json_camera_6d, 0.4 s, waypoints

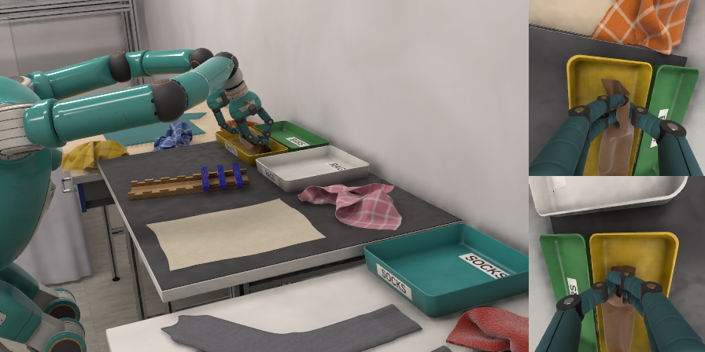R -5 -95 1791, 42 81 41, -82 53 -21, 0, tips 0 -8 144, 12 -5 144, -12 5 148. L -81 -140 1971, 41 81 41, 82 -53 22, 0, tips 0 16 144, 12 1 145, -12 0 144. Base. Camera 498, -8 -95 -30
{"right": {"position": [-0.005, -0.095, 1.791], "rotation": [0.389, 0.246, -0.888, -0.820, 0.532, -0.211], "gripper": 0.000, "thumb": [0.000, -0.008, 0.144], "index": [0.012, -0.005, 0.144], "middle": [-0.012, 0.005, 0.148]}, "left": {"position": [-0.081, -0.140, 1.971], "rotation": [-0.391, -0.248, 0.886, 0.822, -0.527, 0.215], "gripper": 0.000, "thumb": [0.000, 0.016, 0.144], "index": [0.012, 0.001, 0.145], "middle": [-0.012, 0.000, 0.144]}, "base": [0.000, 0.000, 0.000]}

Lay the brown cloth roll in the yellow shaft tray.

{"right": {"position": [-0.004, -0.086, 1.795], "rotation": [0.389, 0.247, -0.888, -0.818, 0.535, -0.210], "gripper": 0.000, "thumb": [0.000, 0.012, 0.132], "index": [0.012, -0.018, 0.136], "middle": [-0.012, -0.018, 0.136]}, "left": {"position": [-0.078, -0.131, 1.975], "rotation": [-0.391, -0.243, 0.888, 0.818, -0.535, 0.214], "gripper": 0.000, "thumb": [0.000, -0.003, 0.135], "index": [0.012, 0.016, 0.137], "middle": [-0.012, 0.013, 0.137]}, "base": [0.000, 0.000, 0.000]}
